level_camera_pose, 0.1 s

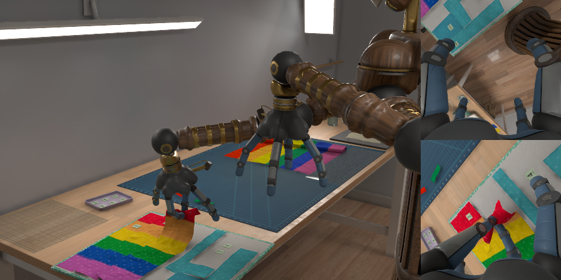R -67 677 1606, 20 91 35, -46 41 -79, 0, tips 0 4 177, 116 0 177, 0 23 177, -116 0 177. L 193 447 1298, 0 100 0, 33 0 95, 195, tips 0 110 179, 110 0 179, 0 -110 179, -110 0 179. Camera 787, 1 26 96, 100 -2 0
R483669652520591535454541421000t500500500i500500500m500500500r500500500 L548612574500600500533500595195t500500500i500500500m500500500r500500500

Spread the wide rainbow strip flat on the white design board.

R480664646514596525452529417000t500506497m499491496
